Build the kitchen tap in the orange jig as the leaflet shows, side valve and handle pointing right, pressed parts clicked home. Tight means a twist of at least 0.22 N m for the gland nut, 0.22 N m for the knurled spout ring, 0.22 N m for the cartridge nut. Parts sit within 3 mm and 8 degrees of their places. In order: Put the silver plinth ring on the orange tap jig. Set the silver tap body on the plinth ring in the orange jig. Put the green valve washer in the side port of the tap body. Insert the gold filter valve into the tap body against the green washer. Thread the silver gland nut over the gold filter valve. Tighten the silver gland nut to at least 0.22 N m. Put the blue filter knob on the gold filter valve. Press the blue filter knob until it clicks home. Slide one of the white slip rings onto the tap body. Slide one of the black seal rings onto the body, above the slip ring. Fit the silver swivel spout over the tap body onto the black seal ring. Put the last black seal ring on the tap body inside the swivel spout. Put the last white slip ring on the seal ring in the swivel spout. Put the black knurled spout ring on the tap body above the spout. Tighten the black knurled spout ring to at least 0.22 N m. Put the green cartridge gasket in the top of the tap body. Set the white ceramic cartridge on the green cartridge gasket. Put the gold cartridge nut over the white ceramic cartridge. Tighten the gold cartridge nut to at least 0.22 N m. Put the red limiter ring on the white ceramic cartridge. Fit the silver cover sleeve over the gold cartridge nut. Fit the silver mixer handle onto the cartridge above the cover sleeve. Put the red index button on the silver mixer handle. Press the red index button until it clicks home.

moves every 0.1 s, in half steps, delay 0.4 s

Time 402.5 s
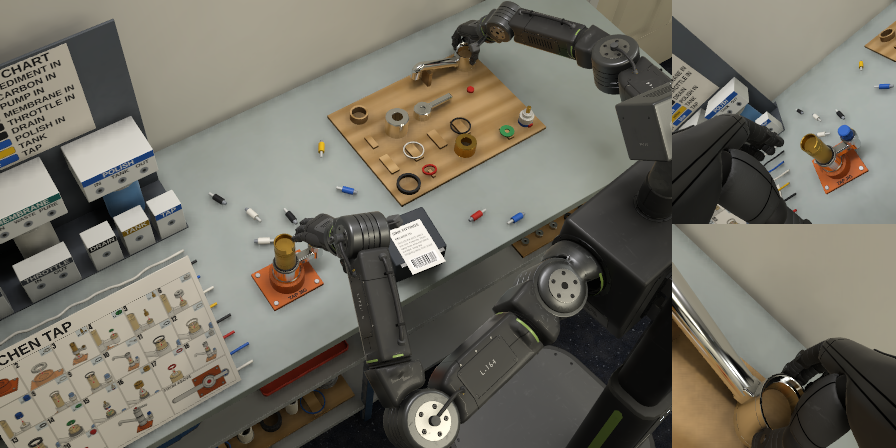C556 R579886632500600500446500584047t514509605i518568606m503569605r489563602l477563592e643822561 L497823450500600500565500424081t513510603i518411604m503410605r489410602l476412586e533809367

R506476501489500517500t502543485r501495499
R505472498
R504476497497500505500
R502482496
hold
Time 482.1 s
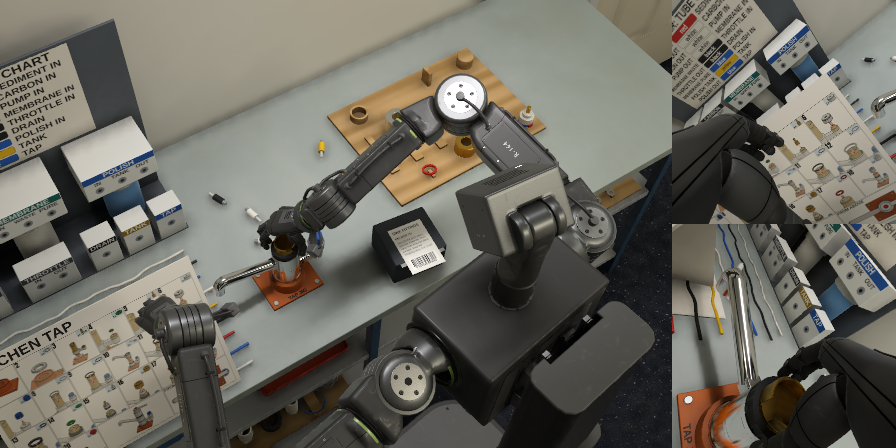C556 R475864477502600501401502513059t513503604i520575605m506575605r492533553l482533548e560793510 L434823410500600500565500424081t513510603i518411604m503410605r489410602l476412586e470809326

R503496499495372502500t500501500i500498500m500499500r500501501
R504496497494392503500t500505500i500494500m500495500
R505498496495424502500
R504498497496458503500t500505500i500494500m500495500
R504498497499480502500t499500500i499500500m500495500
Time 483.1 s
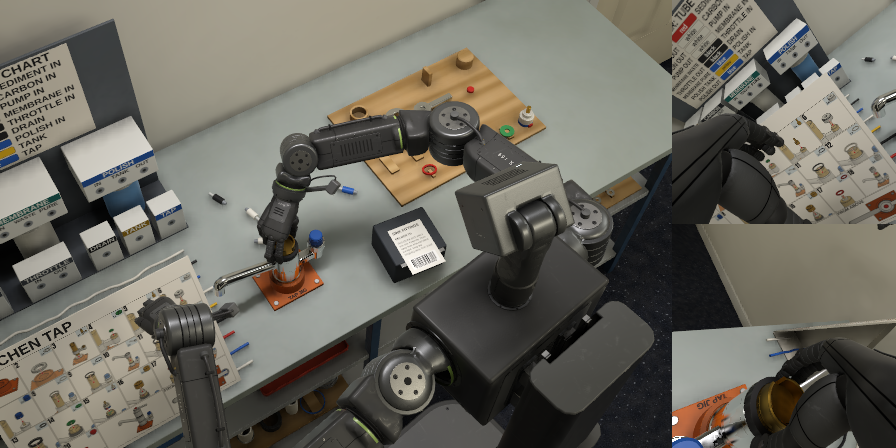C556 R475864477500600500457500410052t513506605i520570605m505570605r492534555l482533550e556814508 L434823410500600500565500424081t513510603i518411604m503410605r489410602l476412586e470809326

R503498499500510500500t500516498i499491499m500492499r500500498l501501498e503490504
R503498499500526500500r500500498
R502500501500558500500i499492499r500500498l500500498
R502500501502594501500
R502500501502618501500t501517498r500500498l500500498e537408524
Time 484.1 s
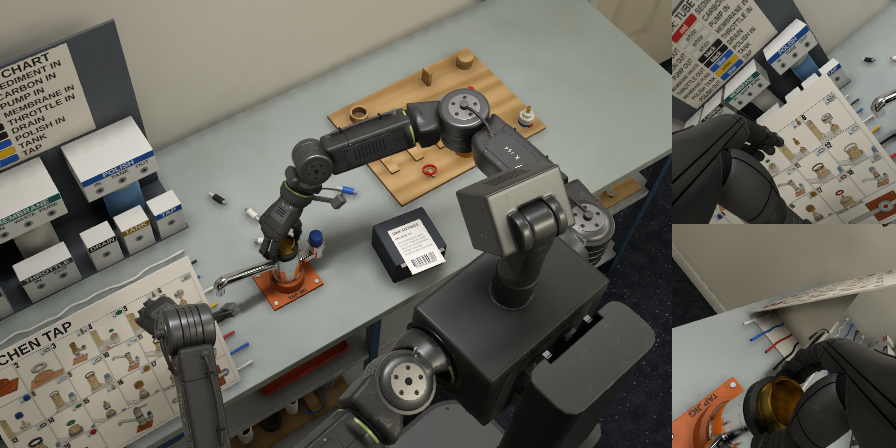C556 R475864477501600502419502442049t514507604i520569605m506569605r492534550l482533545e562802513 L434823409500600500565500424081t513510603i518411604m503410605r489410602l476412586e470810327

R502498501502648505500t502515499r499501499l500501499e438496450
R502498501503652504500e419488426
R502498501504654502500e413488412
R503500499503648499500e408468390
R504498500503636499500t501513499i499494500m500495499r500501500e417448376
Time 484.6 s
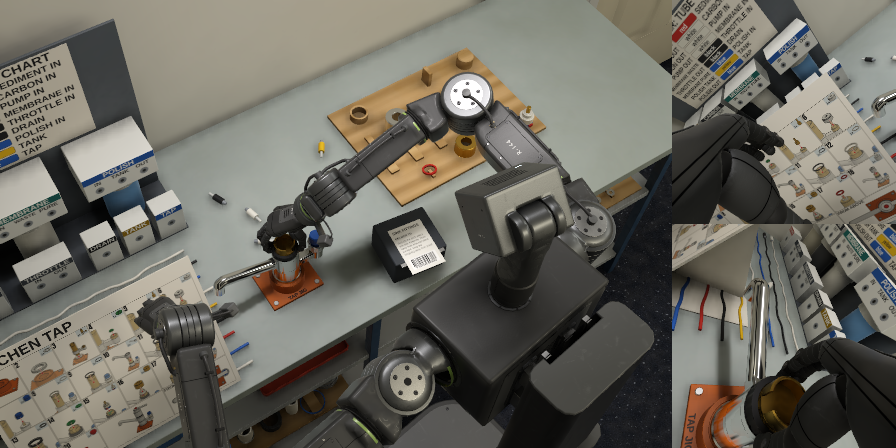C556 R475864477502600499403502526049t512509604i520570605m506570605r492535548l482534543e557796509 L434823410500600500565500424081t513510603i518411604m503410605r489410602l476412586e470809327

R504498500503602499500t501505500i500498500m500498500r500501500e436446388
R505496498503566499500t501500500i500501500m500501500r500499500
R504498500503528499500t500499500i500502500m500502500r500499500
R504498500500498500500t500499500i500502500m500502500
R504498500500458500500t500498500i500503500m500502500e517512536
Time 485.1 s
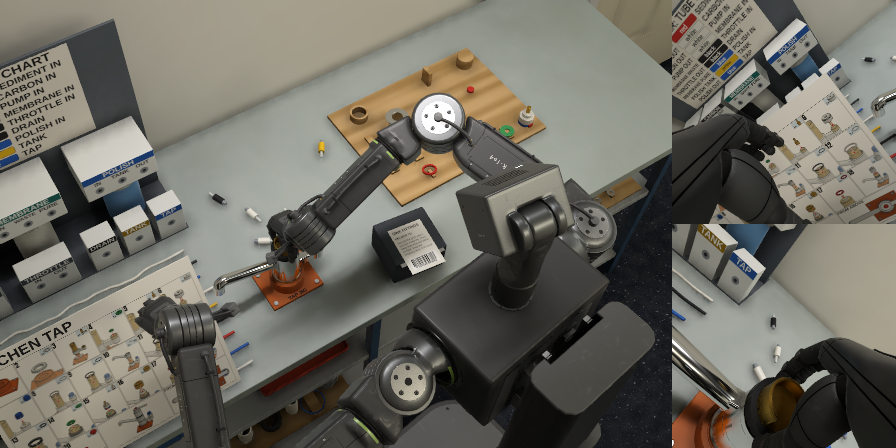C556 R475864477500600499460501591049t512507605i520568605m506569605r491536547l482535543e544792495 L434823410500600500565500424081t513510603i518411604m503410605r489410602l476412586e470809327

R504498497500422500500t501497500i500504500m500504500e543534578
R503500499500392500500t500497500m500503500e561552604
R502498501499378502500t500499500i500502500m500502500r500500503l500499503
R502498501499372502500r500499503
R504498497499368502500r500499506l501498505e574510574
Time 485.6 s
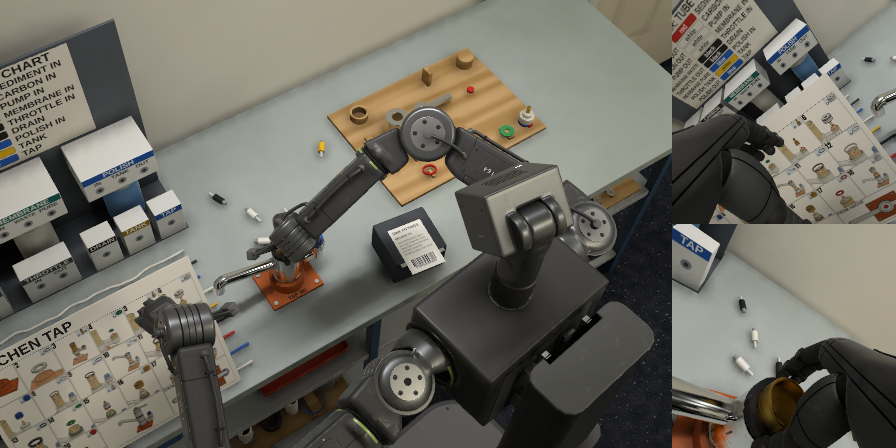C556 R475864477500600500474500597055t512505605i520572605m506572605r491535547l482535543e542788490 L434823410500600500565500424081t513510603i518411604m503410605r489410602l476412586e470809327

R504498497499368502500l500500503
R505498498499368502500l500500502e557504547
R504498500498370504500r500500502l500500501
R502496501498374504500r500500502l500500501
R499494502497376505500
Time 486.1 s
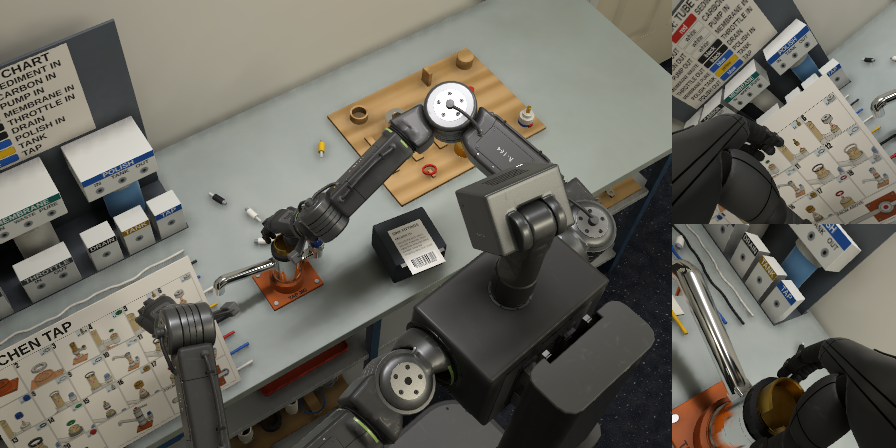C556 R475864477501600500412501547059t513503605i520575605m506575605r491534552l482533547e556793507 L434823410500600500565500424081t513510603i518411604m503410605r489410602l476412586e470809326

R497494501497376505500l500500501
R499496502495374504500
R503498499495372502500t500501500i500499500m500499500l501499501
R504498497494392503500t500505500i500495500m500495500
R505498496495424504500e464538470
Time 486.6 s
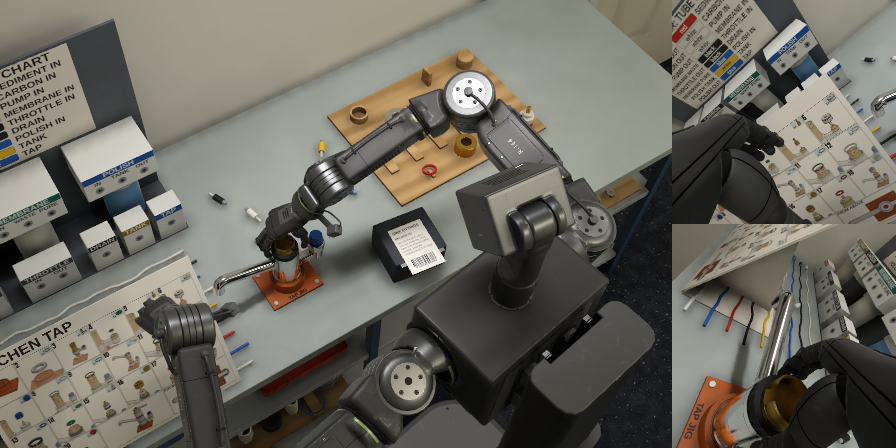C556 R475864477502600502407503464059t513503605i520575605m506575605r491534555l482534549e562801513 L434823410500600500565500424081t513510603i518411604m503410605r489410602l476412586e470809326

R504498497496458503500t500505500i500495500m500495500
Rt500499500i500495500m500495500
R503498499500492500500t500501500i500499500m500499500
Rt500508500i499497500m500497499r500500499l500500499
Rt500515499i499495500m500495499r500500497l500500498
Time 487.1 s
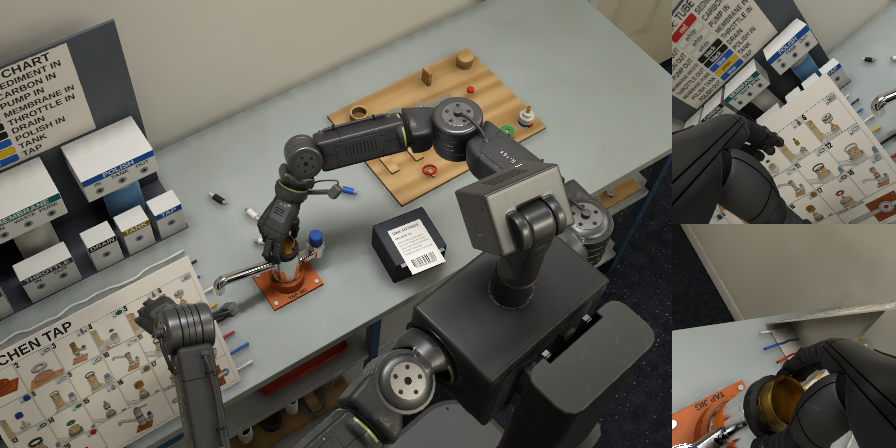C556 R475864477500600500453500412052t513506605i520571605m506571605r492534556l482533550e556814509 L434823410500600500565500424081t513510603i518411604m503410605r489410602l476412586e470809326

Rt500517499i499493500m500493499
Rl501500498
R503498499500510500500t500516498i500491499m500492498r500500498l501501498
R503498499500526500500r500500498
R503498499502558501500r500500498l500500498e529474526
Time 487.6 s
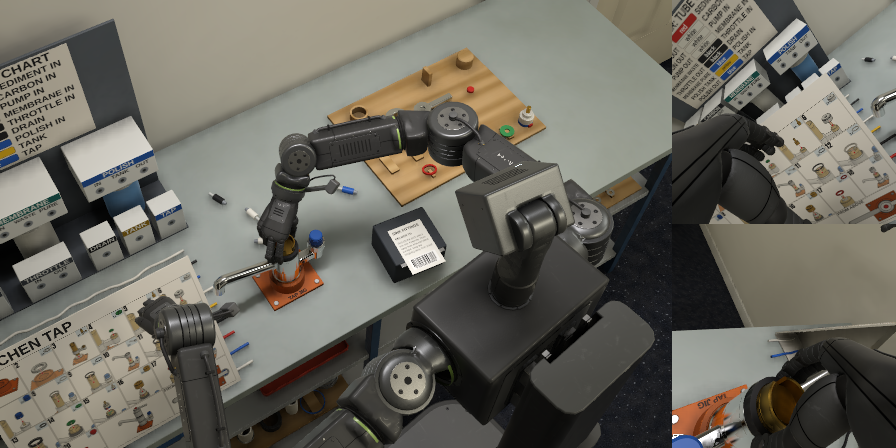C556 R475864477500600500458500409049t513508605i520570606m506569605r492534554l482533549e555814508 L434823410500600500565500424081t513510603i518411604m503410605r489410602l476412586e470809326

R502498501502590501500
R504498502500612500500t502517498i498493499m499493499r500500498l500500498
R504498500499618502500e520396508
R504498500498618504500e507402495
R505498498498618504500r500501498l500501499e496446491
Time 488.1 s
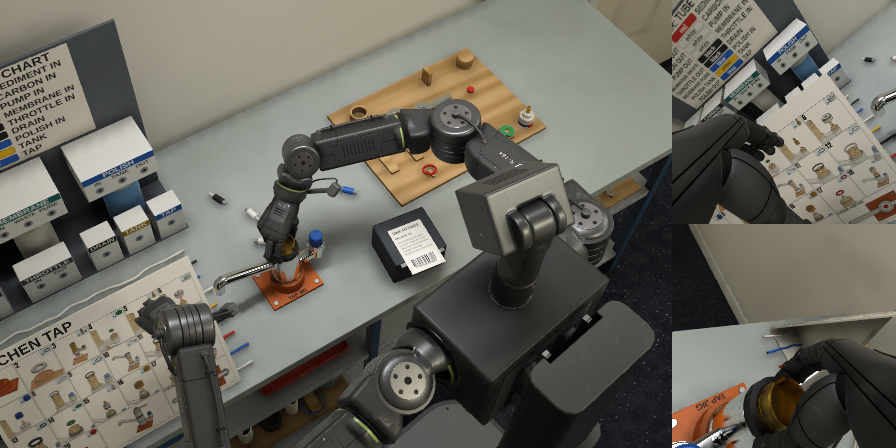C556 R475864477501600501442501418049t512508604i521568605m506569605r492534551l482533546e559810511 L434823410500600500565500424081t513510603i518411604m503410605r489410602l476412586e470810327

R505498498496622503500
R503498499498630504500
R502496501500636504500
R502496501501634503500t502514499i500490500m500491499r500501499l500501499e435494446
R502496501501624503500t501511499i500493500m500493499e430482435
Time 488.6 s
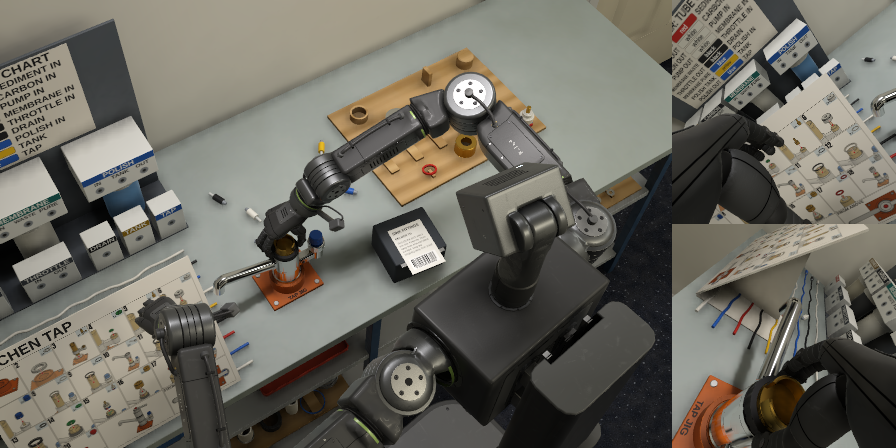C556 R475864477502600501401502483049t512509604i520570605m505570605r492534548l482534544e561796512 L434823409500600500565500424081t513510603i518411604m503410605r489410602l476412586e470809327

R503498499502594501500t500504500i500498500m500498500l500499500
R503498499502562501500t500501500i499501500m500501500r500499501l500499501
R503498499503528499500t501500500i499502500m500502500
R504498500503500499500t501499500i499503500m500502500e495494493
R503498499501462498500t502499500i500503500m500503500e519492516
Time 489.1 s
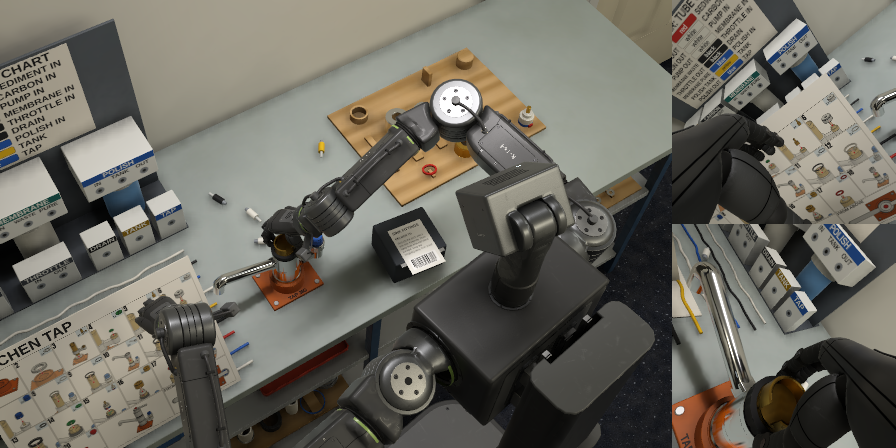C556 R475864477500600499423501563049t512508604i521569605m505569605r492535547l482535543e551794504 L434823410500600500565500424081t513510603i518411604m503410605r489410602l476412586e470809327

R503498499500426500500t501497500i500504500m500504500
R503498499500400500500t501496500e552496547
R504498500500386500500t500497500r500500501l501500501
R504498500500380500500t500499500r500499502l501499503
R504498500497378501500r500499505
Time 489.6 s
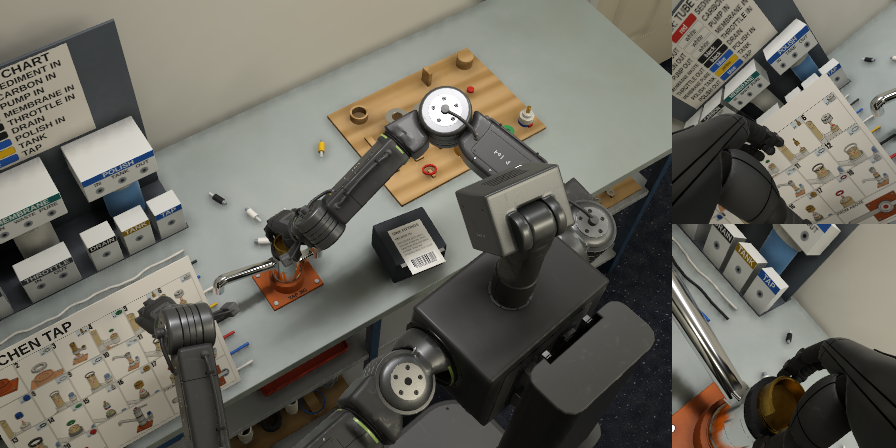C556 R475864477500600500428500569055t512505604i520573605m505573605r492534548l481534544e552793503 L434823410500600500565500424081t513510603i518411604m503410605r489410602l476412586e470809327

R502498501498378504500t500501500r500500503
R500496500497384505500t500504500i500498500m500497500r500500505l500499504
R499494502497410505500t500506500i500495500m500495500
R500496500497440505500t500506500m500495500
R502498501496468503500t500505500i500495500m500495500
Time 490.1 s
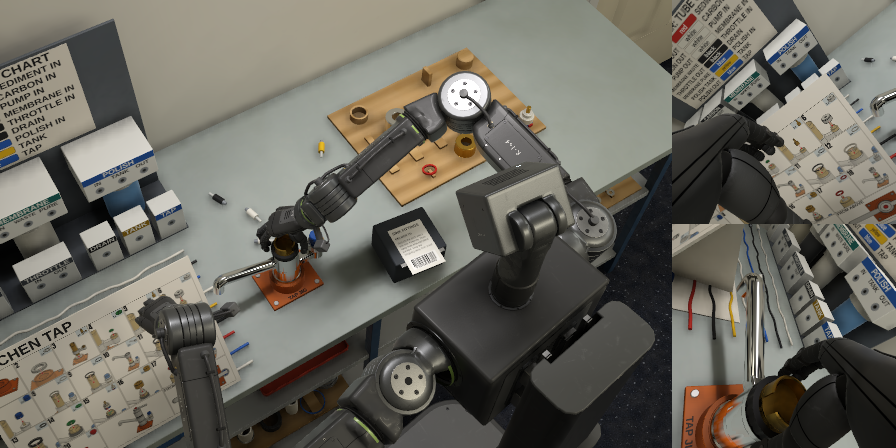C556 R475864477502600501400502508060t512503604i520575605m505575605r492533551l482533546e559793510 L434823410500600500565500424081t513510603i518411604m503410605r489410602l476412586e470809327

Rt500501500i500495500m500495500
R503498499t500504500i500498500m500499500
Rt500511500i500496500m500497499r500501498l500501499
Rt500517499i500494500m500494499r500500497l501500498
Rl501500498
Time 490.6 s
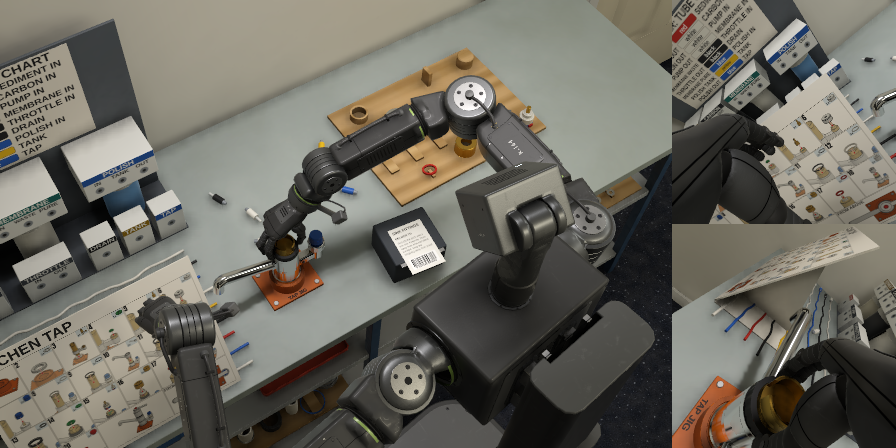C556 R475864477500600500412500452051t513507604i520571605m505570605r492533556l482532550e563802514 L434823410500600500565500424081t513510603i518411604m503410605r489410602l476412586e470809326

Rt500520497i500490499m500491498r500500498l501500498
R501498498500504500500t501530493i499484498m500485496r500500498l500500498
R503498499502508501500t501533492i499483498m500484496r500500498l500500498e496482495
R504498497500520500500t501534491i498482497m500483496r500500498l500500498
R504498497500530500500r500500498
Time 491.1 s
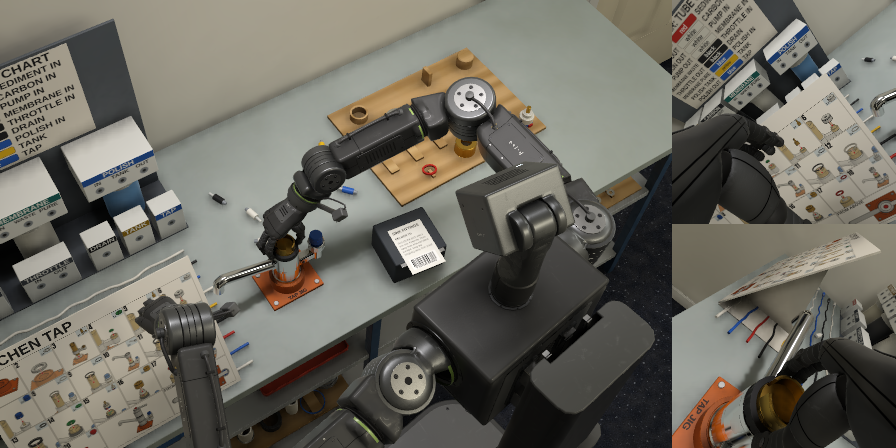C556 R475864477500600500413500451049t513509605i520570606m505570605r492533553l483533548e563803514 L434823410500600500565500424081t513510603i518411604m503410605r489410602l476412586e470809326

R503498499500538500500t503534491r500500498l500501498
R502498501500542500500
R502498501499544502500
R502498501499546502500t506535491r499501499l500501499e490476488
R502498501502546501500e492494494
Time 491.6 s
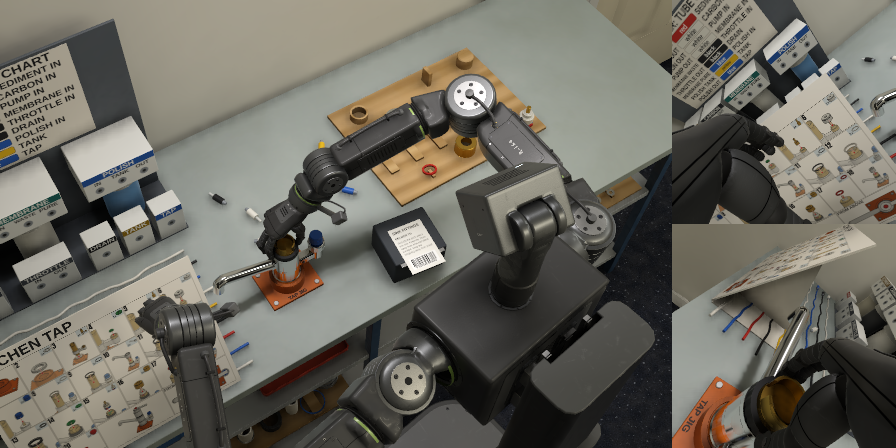C556 R475864477500600500408500461047t510509605i520569605m505569605r492533550l482533545e562797513 L434823410500600500565500424081t513510603i518411604m503410605r489410602l476412586e470810327

R502498501502546501500
R502498501500546500500
R502498501499546502500t506535491r500501499l500501499
R502498501499546502500
R502498501500546500500
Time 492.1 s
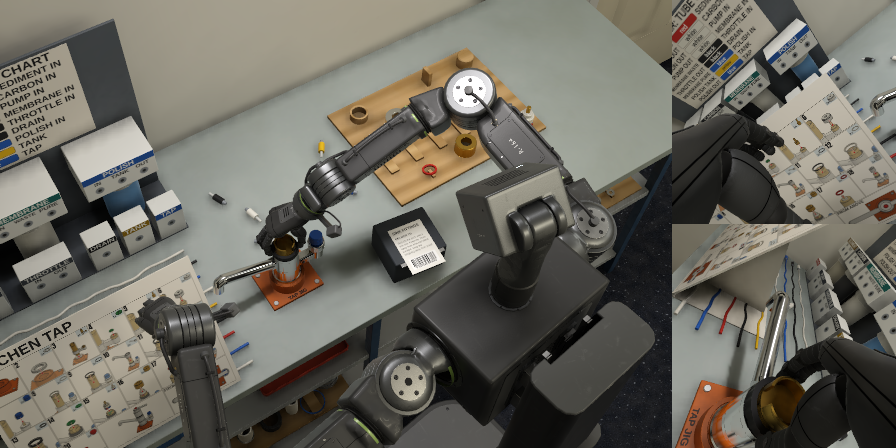C556 R475864477500600500401500490047t511509605i520569605m506569605r491534548l482534543e561793511 L434823410500600500565500424081t513510603i518411604m503410605r489410602l476412586e470809327

R502498501502546501500
R502498501502546501500t508535490r500501500
R502498501502546501500e475494478
R502498501500546500500
R502498501500546500500
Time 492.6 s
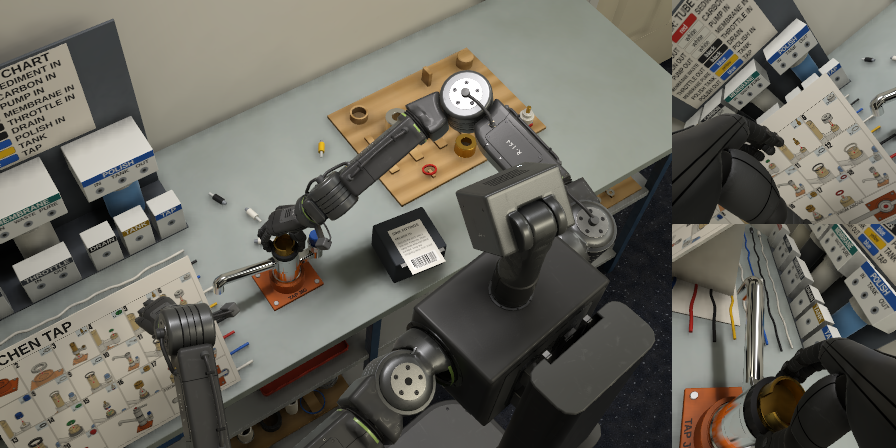C556 R475864477500600500402500520047t510509605i520569605m506569605r492535547l482535543e559794509 L434823410500600500565500424081t513510603i518411604m503410605r489410602l476412586e470809326

R502498501500546500500
R502498501500538500500t510535490
R502498501500530500500
R504498502502522501500
R504498502502518501500
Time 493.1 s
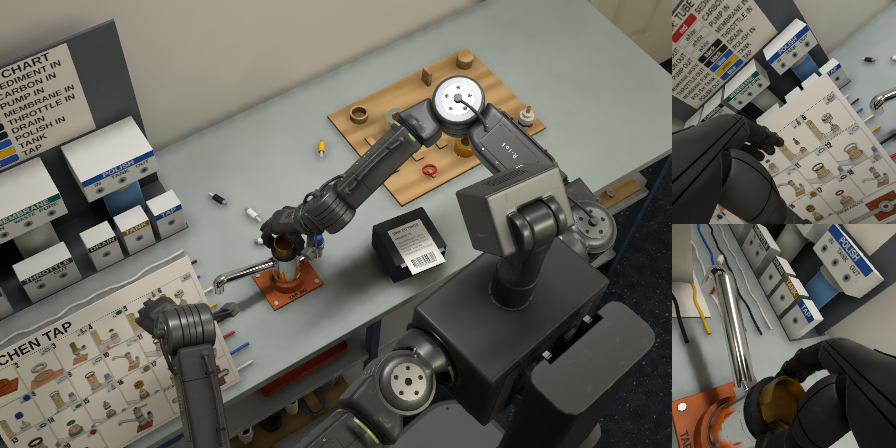C556 R475864477500600500412500548047t510509604i521569605m506569605r492536547l482535543e554793506 L434823410500600500565500424081t513510603i518411604m503410605r489410602l476412586e470810327

R503498499500496500500t513535490
hold
hold
hold
hold
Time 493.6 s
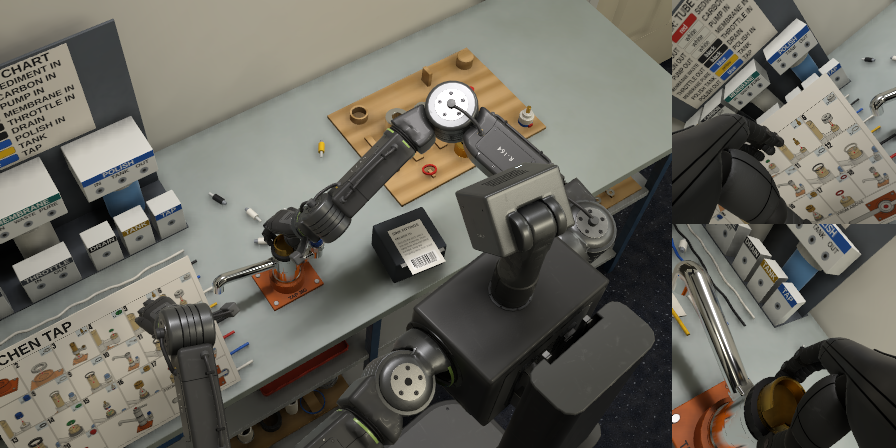C556 R475864477500600500422500562047t509509604i521568605m507569605r492536547l482535543e552794504 L434823410500600500565500424081t513510603i518411604m503410605r489410602l476412586e470809327

Rt508522496i498490499m499490498
Rt501504500i500498500m500498500
Rt500499500i500501500m500501500
Rt501499500i500501500m500501500
Rt501499500i500502500m500502500
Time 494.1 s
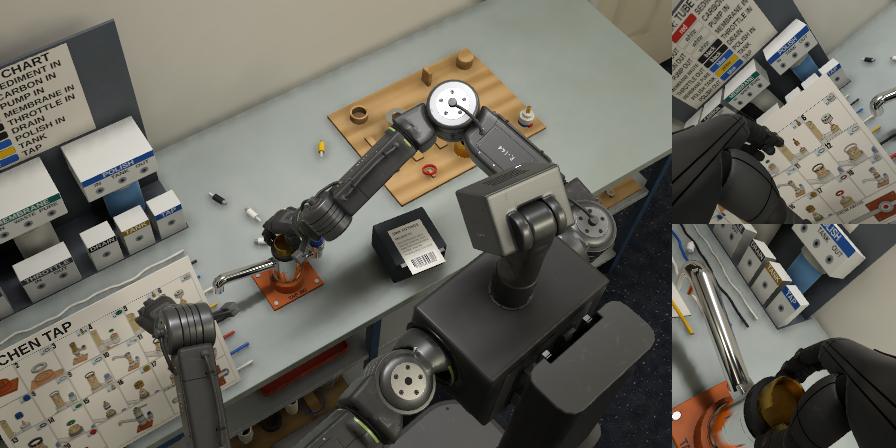C556 R475864477500600500418500558048t511509604i521569605m506569605r492536547l482535543e553794505 L434823410500600500565500424081t513510603i518411604m503410605r489410602l476412586e470810327

Rt501498500i500503500m500502500
Rt502493500i500507500m500507500r500500501l500499502
Rt502493500i499507500m499507500r500497503l500499503
Rt502496500i499503500m499504500r500498505l501498505
Rt501500500m499500500r500499503l500499503
Rr500500502l500500502
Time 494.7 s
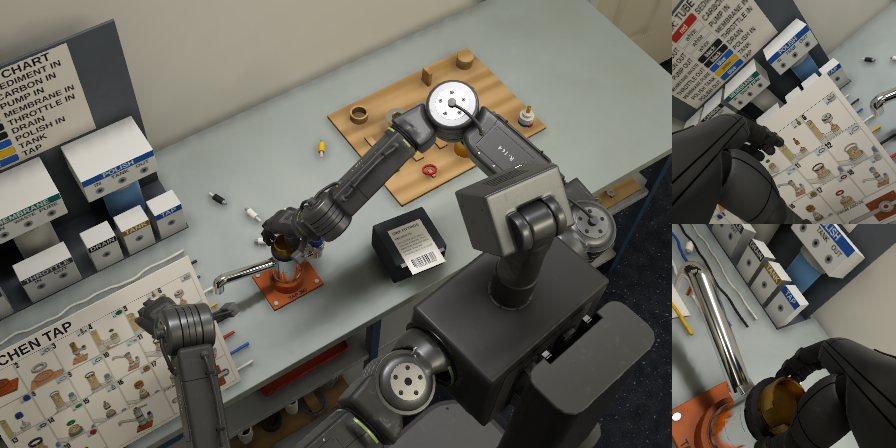C556 R475864477500600500419500559055t510505604i521572605m506573605r492536547l482535543e553794505 L434823410500600500565500424081t513510603i518411604m503410605r489410602l476412586e470810327

Rr500500502l500500501
R502494501t500501500l500500501
R502486501r500500502l500500501
R504474502r500500502l500500501
R504462500
R503456499l501499502
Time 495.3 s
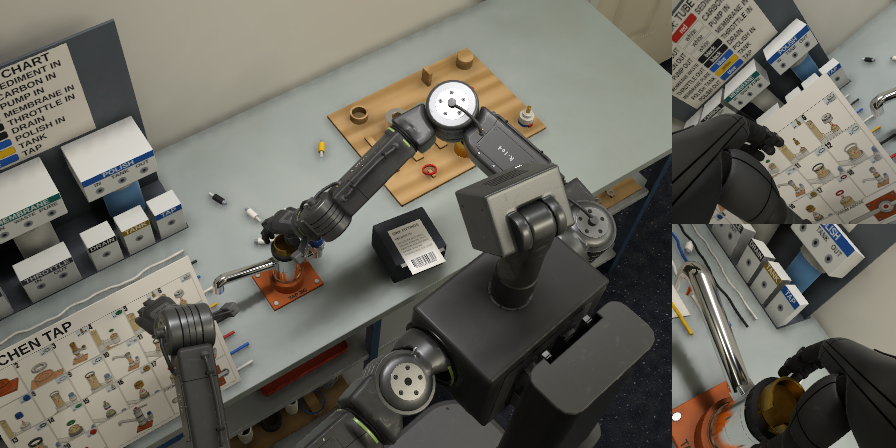C556 R475864477500600500419500559064t513501604i520577605m505577605r492534553l482534548e553794505 L434823410500600500565500424081t513510603i518411604m503410605r489410602l476412586e470810327

R503458499r500500501
R503468499
R503480499
hold
hold
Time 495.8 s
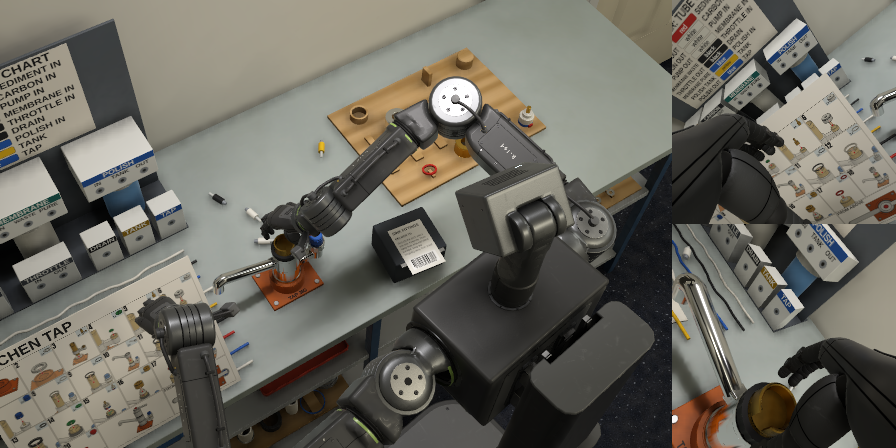C556 R475858477500600500419500559063t513501604i520577605m505577605r492534555l482533550e554790505 L434823410500600500565500424081t513510603i518411604m503410605r489410602l476412586e470810327

hold
hold
Ri500501500
Rt500498500i498503500m500491498
Rt500494500i496507500m499476489
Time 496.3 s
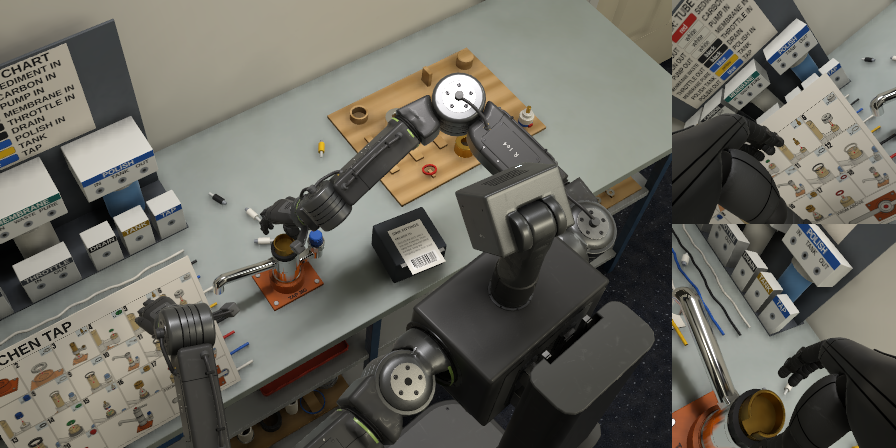C556 R475855477500600500419500559063t513501604i520577605m505577605r492533556l482533550e555789505 L434823410500600500565500424081t513510603i518411604m503410605r489410602l476412586e470810327

Rt500490500i494510499m499464471
Rt500491499i494508498m500472465
Rm501485471
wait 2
Ri500503499m500500498
R505494503t500504501i500496500e501492498
